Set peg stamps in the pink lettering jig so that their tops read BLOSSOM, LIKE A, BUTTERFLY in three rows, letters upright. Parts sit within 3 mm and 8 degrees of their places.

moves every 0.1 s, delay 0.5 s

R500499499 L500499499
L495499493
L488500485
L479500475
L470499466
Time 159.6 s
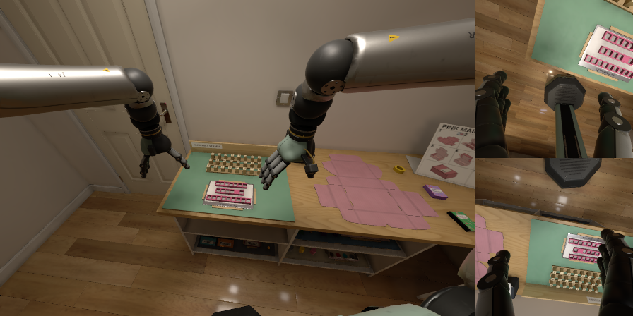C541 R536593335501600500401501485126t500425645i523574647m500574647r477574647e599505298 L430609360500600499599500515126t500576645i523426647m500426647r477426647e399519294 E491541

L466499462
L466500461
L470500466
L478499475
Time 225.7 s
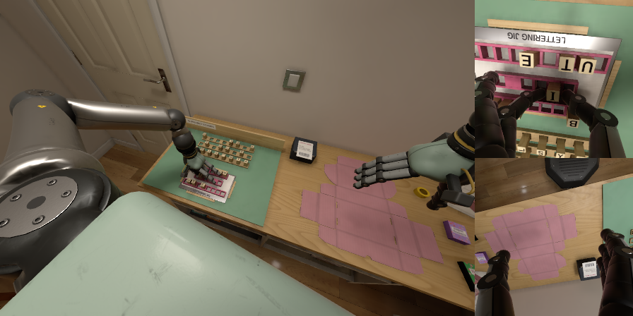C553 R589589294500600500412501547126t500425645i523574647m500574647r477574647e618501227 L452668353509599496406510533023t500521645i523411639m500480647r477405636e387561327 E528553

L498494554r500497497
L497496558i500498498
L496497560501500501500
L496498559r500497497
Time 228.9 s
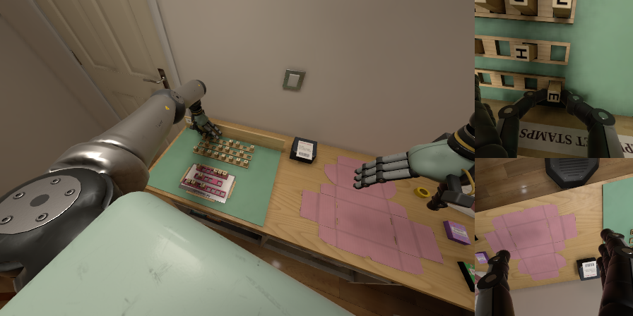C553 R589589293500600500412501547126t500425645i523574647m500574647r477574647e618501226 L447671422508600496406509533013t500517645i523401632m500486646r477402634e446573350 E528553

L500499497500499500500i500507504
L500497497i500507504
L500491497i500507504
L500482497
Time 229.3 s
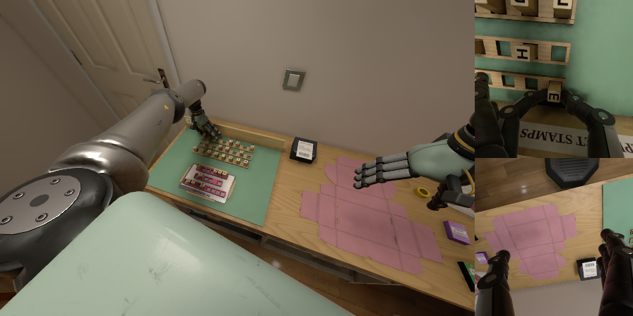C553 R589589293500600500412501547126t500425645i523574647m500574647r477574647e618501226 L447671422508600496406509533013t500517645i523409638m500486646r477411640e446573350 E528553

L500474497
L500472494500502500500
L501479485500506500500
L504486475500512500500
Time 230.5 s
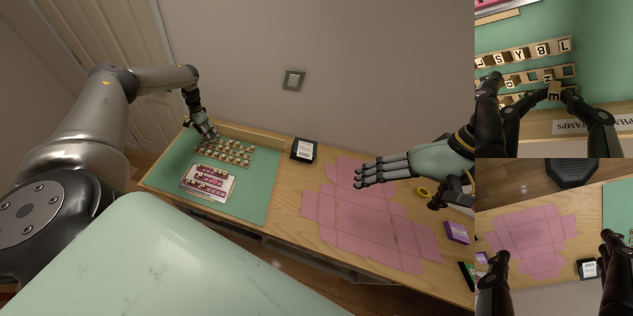C553 R589589293500600499412501547126t500425645i523574647m500574647r477574647e618501226 L451656403505600495426507567013t500517645i523421645m500486646r477411640e415555346 E528553

L512501444499533500500
L512502446499532500500e497496498
L511503452500528500500e501498500
L509504459500524500500e502501501
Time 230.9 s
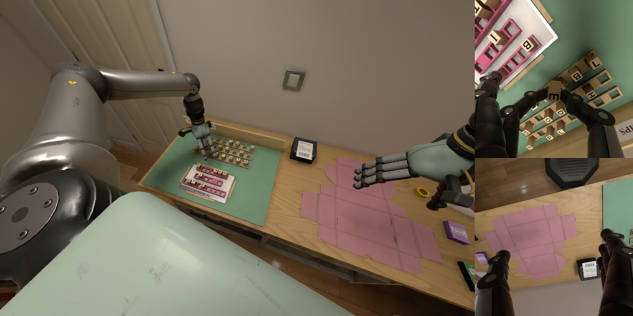C553 R589590293500600499412501547126t500425645i523574647m500574647r477574647e618501227 L457654379502600494468507595013t500517645i523421645m500486646r477411640e403552340 E528553

L506505471500517500500
L504505481500511500500
L502503490499506500500
hold
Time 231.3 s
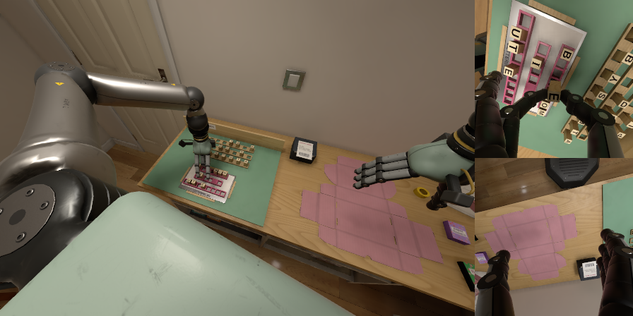C553 R589589294500600499412501547126t500425645i523574647m500574647r477574647e618501227 L461655359499600493511507599013t500517645i523421645m500486646r477411640e401552338 E528553

hold
hold
hold
hold
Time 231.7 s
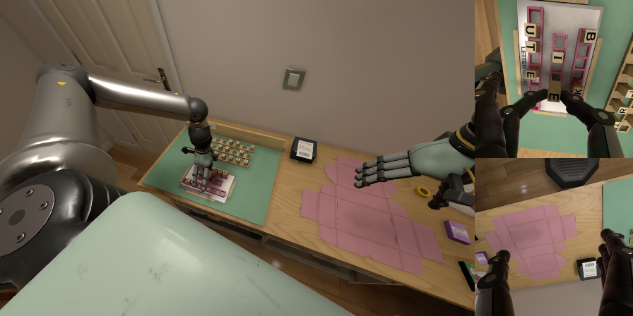C553 R589589294500600500412501547126t500425645i523574647m500574647r477574647e618501227 L463657348497600494533506594013t500517645i523421645m500486646r477411640e401552339 E528553

L500499500
L500500501
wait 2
L500500498
L500508499
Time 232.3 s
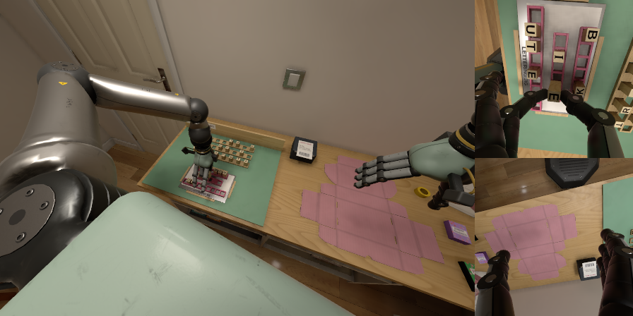C553 R589589294500600500412501547126t500425645i523574647m500574647r477574647e618501227 L464657348498600493534507594013t500517645i523421645m500486646r477411640e401552339 E528553

L500517499499499501500
L500521499
L501519500499500500500t500494498i500501500m500509497
L500513499t500498499m500503499
L500508498t500501500i500499500m500499500
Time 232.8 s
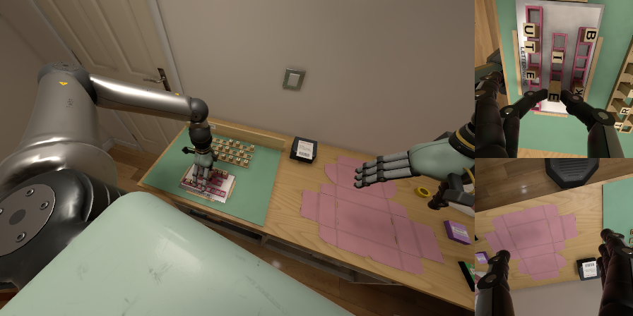C553 R589589294500600500412501547126t500425645i523574647m500574647r477574647e618501226 L464657348498600493534507594013t500517645i523421645m500486646r477411640e401552339 E528553

Li500499500
Lt500501500
Lt500501500m500499500
Lt500503500m500497500
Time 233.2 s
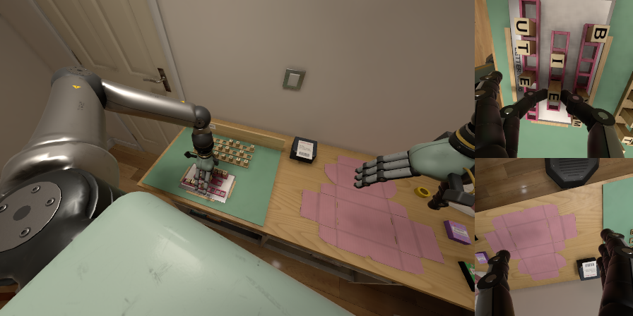C553 R589589294500600500412501547126t500425645i523574647m500574647r477574647e618501226 L464667348497600491533509594013t500517645i523422645m500486646r477411640e405556341 E528553

Lt500503500
Lt500502500i500494496r500496497
L500498499i500487493m500498500r500494496
L500491499i500486492
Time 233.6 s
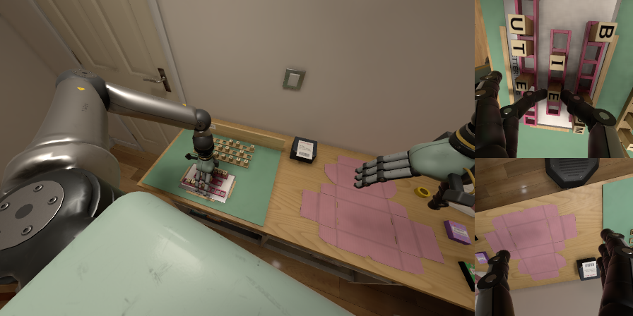C553 R589589293501600500412501547126t500425645i523574647m500574647r477574647e618501226 L464668348497600492533509594017t500518645i523420645m500484647r477411640e405556341 E528553

L501484501i500487491r500491493
L507482509t500501500i500494495r500491493
L513486518i500496497r500494495
L515495522i500495496r500496496e520493511
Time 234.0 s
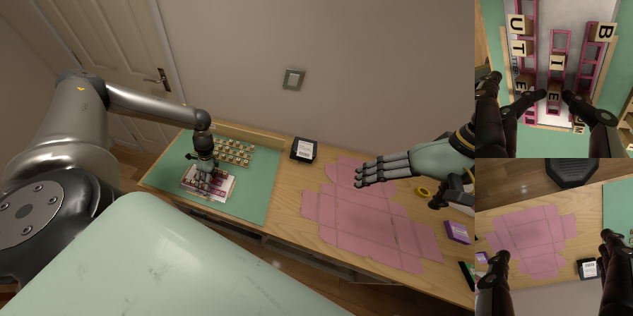C553 R589589294500600500412501547126t500425645i523574647m500574647r477574647e618501226 L464668348497600492533509594022t500521645i523418643m500481647r477410639e405556341 E528553

L514504519i500495496e523498510
L508505510i500496496
L502504502i500496496r500496496
L499501499501500500500r500496496
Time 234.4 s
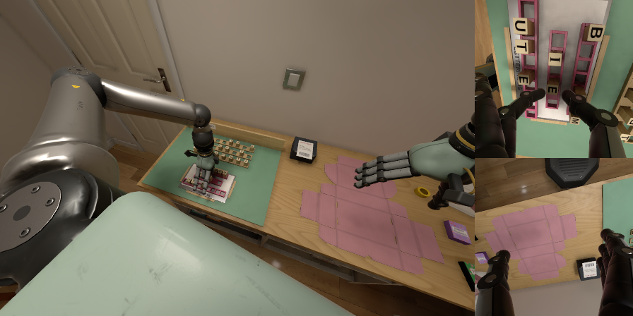C553 R589589294501600500412501547126t500425645i523574647m500574647r477574647e618501227 L466662351497600492533509594023t500521645i523406636m500480647r477401632e407554342 E528553

Li500498498
L500499499
hold
Li500494495
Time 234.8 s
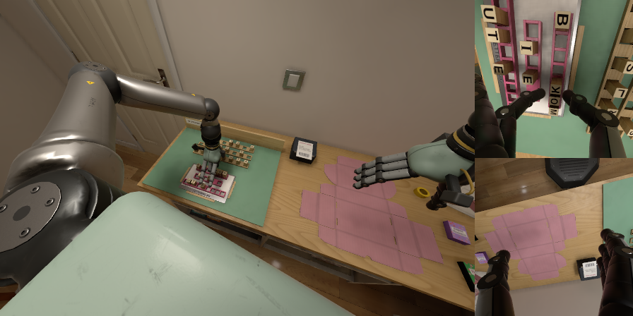C553 R589590293500600499412501547126t500425645i523574647m500574647r477574647e618501226 L470664357497600491533509594024t500522645i523402633m500480647r477401632e412554344 E528553

hold
L500502499i500494494
L500508499500501500500i500498498
L500511499t500497500i500499499m500504500r500496497
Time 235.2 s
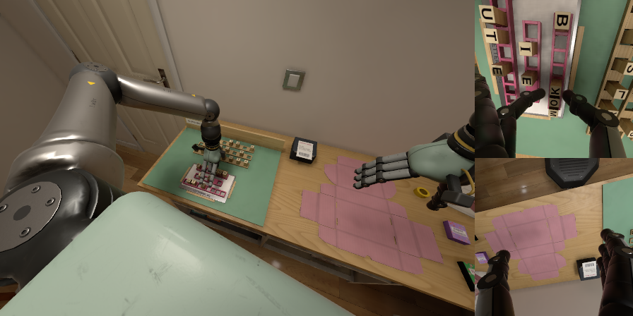C553 R589589293501600500412501547126t500425645i523574647m500574647r477574647e618501227 L470664358497600492533509594024t500522645i523403634m500480647r477401632e412554345 E528553

L500509499t500495500m500505500
L499505499m500505500
Lt500495500m500505500
Lt500495500m500501500
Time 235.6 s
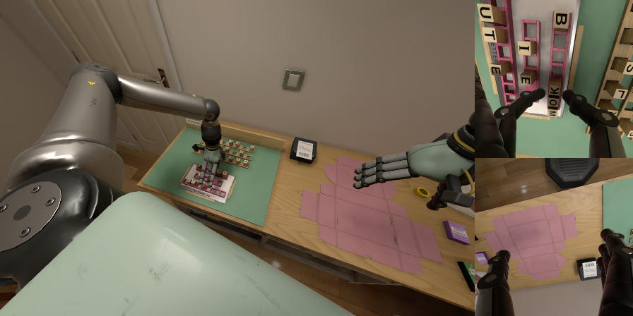C553 R589589293500600500412501547126t500425645i523574647m500574647r477574647e618501227 L470665358497600492533509594024t500522645i523399631m500480647r477401632e413555345 E528553

Lt500498499m500505498r500501500
Lt500495498i500501500m500510496r500503503
L500496499t500493497i500504504m500515494r500506505
L500489499i500506505m500513495r500506505
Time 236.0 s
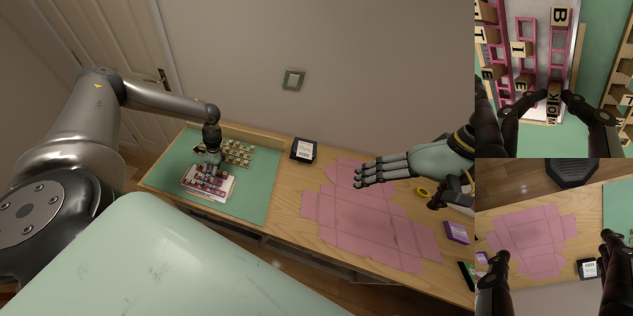C553 R589589293500600500412501547126t500425645i523574647m500574647r477574647e618501226 L470669358496600492534509594016t500518645i523400631m500484647r477398630e413557345 E528553

L500482498t500491497i500506505m500513495r500506505
L500477498i500506504r500506505
L500478498500496500500r500507505
L498483498500488500500i500504503
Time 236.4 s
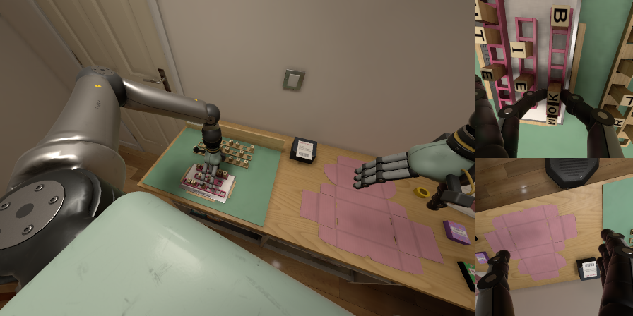C553 R589589293500600500412501547126t500425645i523574647m500574647r477574647e618501227 L470669358496600492534509594014t500517645i523402633m500485646r477399631e413556345 E528553

L496488497500478500500i500506503
L495491497500467500500i500504503r500504502
L494493496500459500500r500504503e487500493
L493493495501453500500i500502501r500505503e484501491
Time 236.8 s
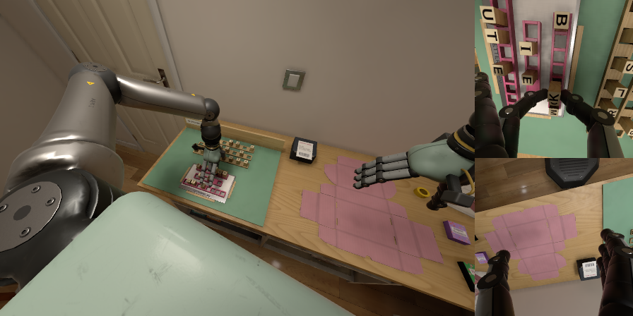C553 R589589293500600500412501547126t500425645i523574647m500574647r477574647e618501227 L470662358497600492534509594013t500517645i523408638m500486646r477405636e411554344 E528553

L493494495501450500500i500498499r500503502e483503490
L493496494500450500500i500498498r500499499e482503491
L493496494500450500500i500500499r500499499e486504490
L493497495500449500500e487502490
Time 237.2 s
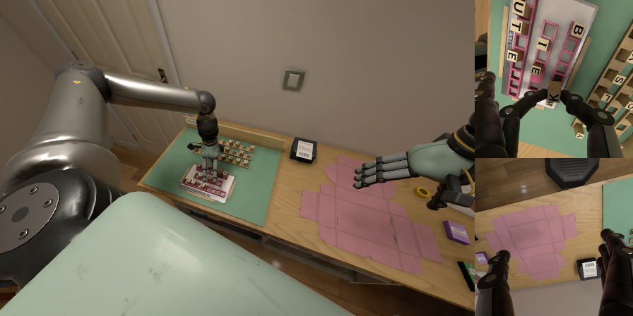C553 R589589293500600500412501547126t500425645i523574647m500574647r477574647e618501227 L469656357500600491495509599013t500517645i523413642m500486646r477413641e405553341 E528553

L493498495500449500500i500505502r500502501
L493499494500450500500i500507503r500503502
L493500494500450500500
L494501494500449500500
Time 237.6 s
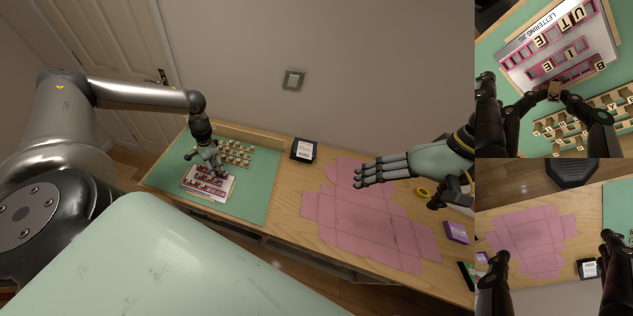C553 R589590294500600500412501547126t500425645i523574647m500574647r477574647e618502227 L466655355505600494435508576013t500517645i523413641m500486646r477416643e399554338 E528553

L494501495500450500500i500502501r500500499
L493502495500450500500e497501498
L494503495500453500500r500500499e499499500
L495504495500458500500r500504502
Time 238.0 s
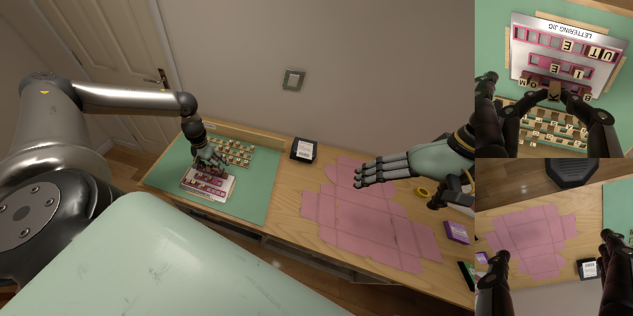C553 R589589294500600500412501547126t500425645i523574647m500574647r477574647e618501227 L463654354507600499401507510013t500517645i523418643m500486646r477416643e393555333 E528553

L496505496499467500500
L497506497499477500500
L498505498500486500500
hold
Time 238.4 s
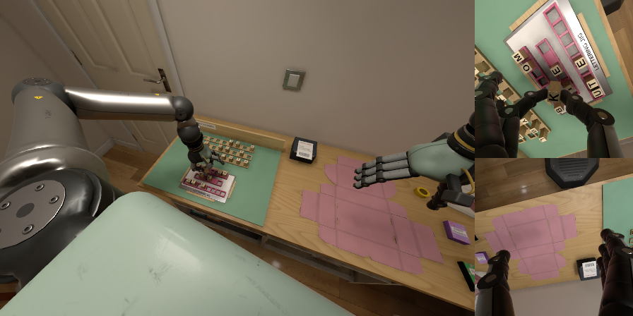C553 R589589294500600500412501547126t500425645i523574647m500574647r477574647e618501227 L460655352505600505427507432013t500517645i523422645m500486646r477418643e390556331 E528553

hold
L500499498500500500500
hold
hold
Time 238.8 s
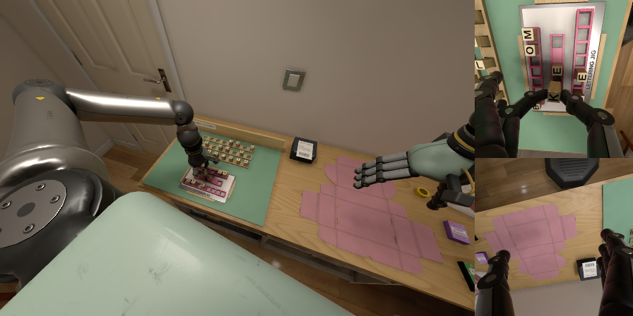C553 R589589294500600500412501547126t500425645i523574647m500574647r477574647e618501227 L458657350503600505464506407013t500517645i523422645m500486646r477422645e390558331 E528553

L501509498
L501518498501499500500
L500521498
L500519499500500500500t500493498m500510497
L500514499t500498499m500503499
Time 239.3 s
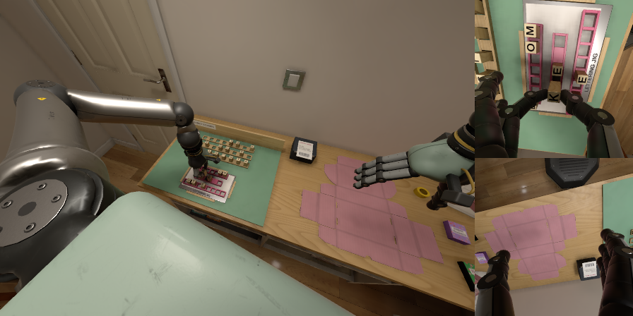C553 R589589294501600500412501547126t500425645i523574647m500574647r477574647e618501227 L458658350503600506466506406013t500517645i523422645m500486646r477422645e390558331 E528553

L500507499t500501500m500500499
L500503499m500500499
Lt500501500m500499500
Lt500501500
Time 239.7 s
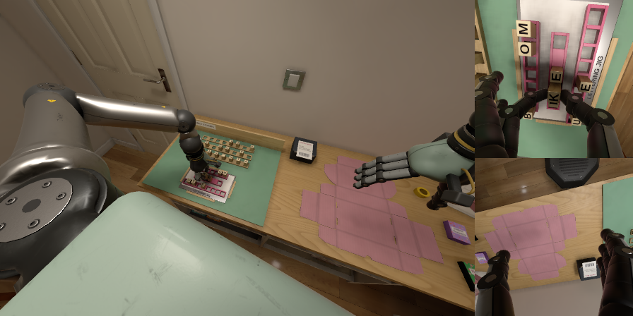C553 R589589294500600500412501547126t500425645i523574647m500574647r477574647e618501227 L458666350503600506467506406013t500517645i523422645m500486647r477422645e392561332 E528553

Lt500503500m500497500
Lt500504500m500497500
Lt500503500i500495498r500495498
L500497499i500487493r500486492
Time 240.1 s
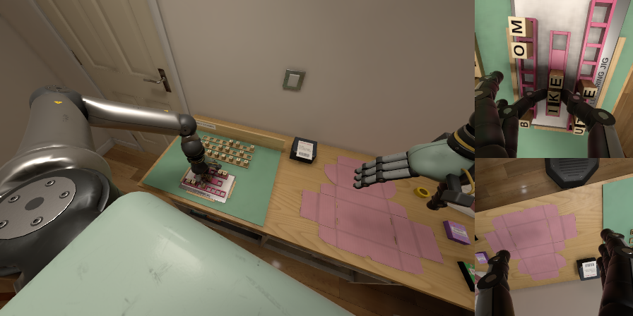C553 R589589294500600500412501547126t500425645i523574647m500574647r477574647e618501227 L458669350503600506467507406016t500518645i523422645m500484646r477422645e393562333 E528553

L500490499i500486492m500499500r500486492
L501484500i500487491r500487491
L503482507i500489492r500488491
L505485516i500492494r500491493e506492506
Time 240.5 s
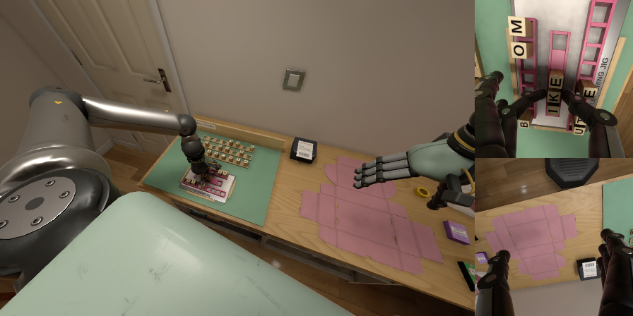C553 R589589294500600500412501547126t500425645i523574647m500574647r477574647e618501227 L458669350503600506467507406022t500521645i523422645m500481647r477422645e392562333 E528553

L509489528r500494495e515492512
L511493538501500500500i500496498r500497497
L513497544i500497498
L514499547i500498498
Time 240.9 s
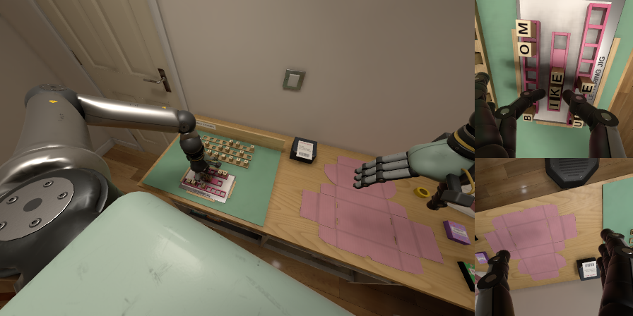C553 R589589294501600500412501547126t500425645i523574647m500574647r477574647e618501227 L458663352503600506467507406024t500522645i523405635m500480647r477404635e392560332 E528553

L513501544501500500500i500499499
L511502537
L508505526502501500500e520501510
L505507516e515500507
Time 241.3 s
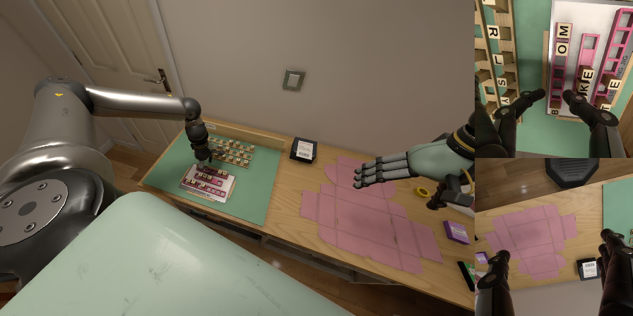C553 R589589294500600500412501547126t500425645i523574647m500574647r477574647e618501227 L463661367503600507467507406024t500522645i523399630m500480647r477398630e399558337 E528553

L502508507
L500508501
L499505499
L500501499
